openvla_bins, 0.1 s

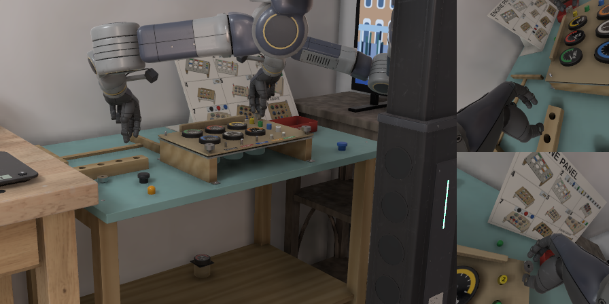R 90 -124 1883, -1 96 27, -30 -26 92, 33, tips 15 22 125, 24 70 126, 6 70 125, -10 41 59, -22 40 54. L -252 -44 1643, 0 96 28, -14 27 -95, 38, tips 15 -20 125, 23 -73 125, 6 -73 125, -10 -40 66, -21 -39 60. Base. Camera 500, 1 -96 -27

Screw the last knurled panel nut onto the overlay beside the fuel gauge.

129 131 128 129 126 127 86 128 128 128 128 128 128 128 128 128 128 129 128 128 128 128 123 132 119 128 142 132 100 128 128 128 128 128 128 128 128 128 128 128 128 128 128 128 128 128 128
